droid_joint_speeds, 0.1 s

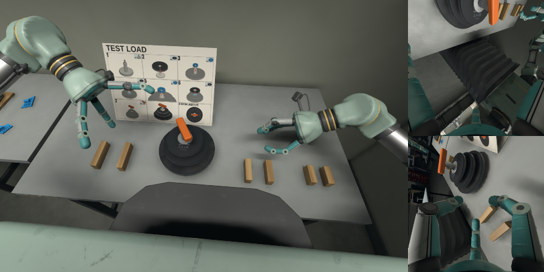R joints 37 57 -44 108 -90 74 -81, 428 -164 150, 1 82 -57, 0 -57 -82, 55, tips 0 -36 147, 31 18 147, -31 18 147. L joints 58 61 -47 106 -94 119 -52, 363 236 260, -37 -64 -67, 58 -72 37, 142, tips 0 109 127, 96 -55 128, -96 -55 129. Torso joints 423. Base. Head 5 56. Camera 96 6 626, 55 4 -83, 8 -100 0

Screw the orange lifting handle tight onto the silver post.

done
